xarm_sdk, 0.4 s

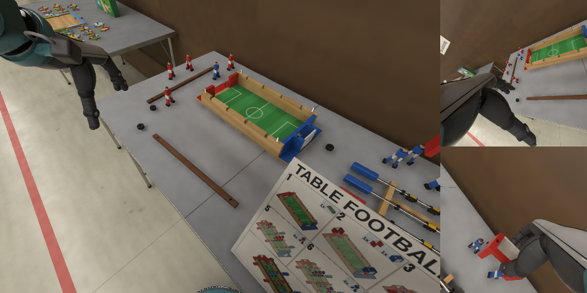R 524 -577 183, 0 -1 -100, 88 -48 0, 43, tips 15 16 124, 20 74 125, 4 74 125. L 448 245 319, -3 0 -100, -100 0 3, 96, tips 15 12 123, 21 -106 124, 4 -106 125. Base. Camera 159 6 558, 63 5 -77, 8 -100 0
right.set_servo_cartesian([524.3, -577.2, 182.9, 179.7, 0.2, 61.6])
right.set_gripper_position(376)
right.move_thumb(15.2, 16.3, 124.3)
right.move_index(20.5, 73.9, 125.0)
right.move_middle(3.8, 73.8, 125.4)
left.set_servo_cartesian([447.7, 244.6, 318.5, 178.5, 0.0, -90.0])
left.set_gripper_position(850)
left.move_thumb(15.2, 12.0, 123.1)
left.move_index(21.2, -105.7, 124.2)
left.move_middle(4.1, -106.2, 125.3)
base.move(0.0, 0.0, 0.0)

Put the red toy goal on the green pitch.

right.set_servo_cartesian([546.9, -545.1, 188.5, 179.9, -0.1, 79.3])
right.set_gripper_position(248)
right.move_thumb(16.2, 36.4, 120.3)
right.move_index(20.6, 61.8, 122.3)
right.move_middle(4.1, 65.3, 123.4)
left.set_servo_cartesian([447.6, 244.5, 318.7, 178.5, 0.0, -90.0])
base.move(0.1, 0.1, 0.0)
